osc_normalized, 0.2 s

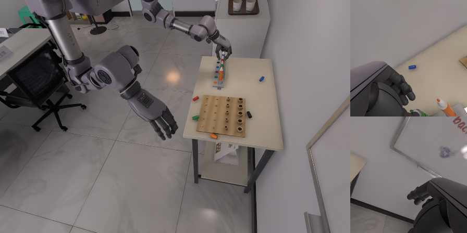R 379 -280 357, 0 0 -100, 100 0 0, 96, tips 15 -12 123, 26 105 124, 5 106 125, -16 106 122, -40 102 103. L 362 410 173, -1 -2 -100, -91 -42 2, 19, tips 15 -30 124, 22 -64 126, 5 -64 125, -11 -40 66, -27 -37 59. Base. Camera 658 -564 849, -38 51 -77, 87 49 -10

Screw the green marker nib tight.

[0.000, 0.000, 0.000, 0.000, 0.000, 0.000, -1.00, 0.000, 0.000, 0.000, 0.000, 0.000, 0.000, 0.000, 0.000, 0.000, 0.000, 0.000, 0.000, 0.000, 0.000, 0.000, -0.003, 0.041, 0.006, 0.009, -0.007, 0.692, 0.59, 0.000, 0.000, 0.000, 0.000, 0.000, 0.000, 0.000, 0.000, 0.000, 0.000, 0.000, 0.000, 0.000, 0.000, 0.000, 0.000, 0.000, 0.000]
